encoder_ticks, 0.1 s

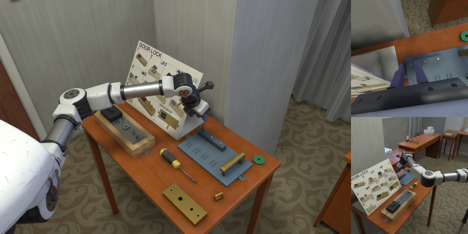R joints -31 89 85 90 107 74 -40, 875 -164 120, 41 -15 -90, -35 -94 0, 26. Torso joints 631. Base. Camera 79 -504 865, 65 38 -65, 48 -88 -4
1690,3064,3016,3072,3267,2895,1594,26,631,0,0,2048

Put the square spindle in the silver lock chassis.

1695,3044,3036,3063,3287,2873,1593,26,631,0,0,2048
